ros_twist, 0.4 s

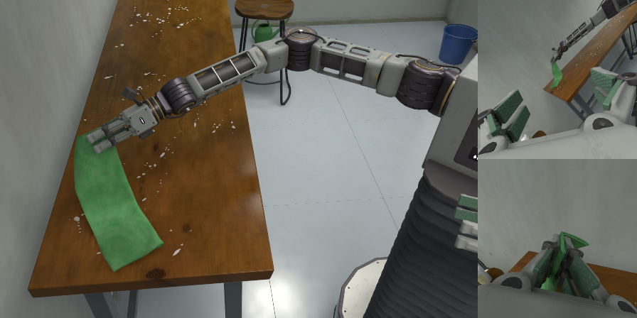R 682 -794 191, 91 -33 -24, -40 -81 -42, 5. L 416 -31 243, 25 -97 -7, -91 -21 -36, 112. Camera 1063 -24 854, -57 -47 -68, -64 77 0

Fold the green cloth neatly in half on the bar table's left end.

right_twist: {linear: {x: -0.035, y: -0.072, z: 0.038}, angular: {x: 0.00, y: 0.00, z: 0.00}}
right_gripper: {position: 0.007}
left_twist: {linear: {x: 0.000, y: 0.000, z: 0.000}, angular: {x: 0.00, y: 0.00, z: 0.00}}
left_gripper: {position: 0.112}
